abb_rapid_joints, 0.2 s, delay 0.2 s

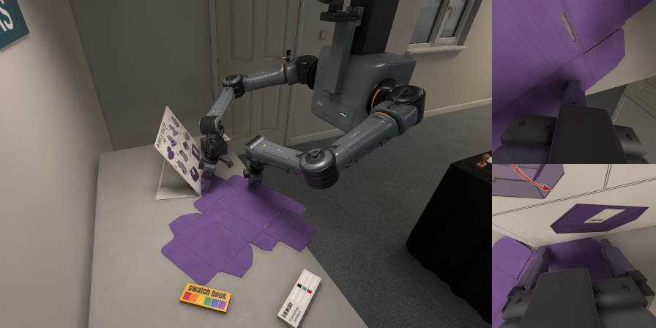R joints 74 34 -96 84 -67 -26 155, 559 -218 22, 25 -9 -96, -32 -95 0, 94. L joints 67 7 -97 88 -58 -13 151, 364 -131 16, -9 -39 -92, -21 -89 40, 0. Torso joints 409. Base. Camera 825 726 760, -38 -75 -55, -90 44 2
T_ROB_R: MoveAbsJ [73.5,34.3,-95.6,84.0,-67.4,-25.9,155.3], vmax, fine, tool0;
T_ROB_R: g_MoveTo 93.5;
T_ROB_L: MoveAbsJ [66.6,6.9,-96.5,88.4,-57.6,-12.8,150.7], vmax, fine, tool0;
T_ROB_L: g_MoveTo 0.0;
Set_torso [408.8];
Set_base [0.0,0.0,0.0];

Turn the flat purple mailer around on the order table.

T_ROB_R: MoveAbsJ [73.8,33.5,-95.4,80.5,-66.7,-24.7,152.7], vmax, fine, tool0;
T_ROB_L: MoveAbsJ [65.7,6.7,-97.1,87.2,-56.6,-13.2,149.5], vmax, fine, tool0;
T_ROB_L: g_MoveTo 0.4;
Set_base [0.0,-0.1,0.0];
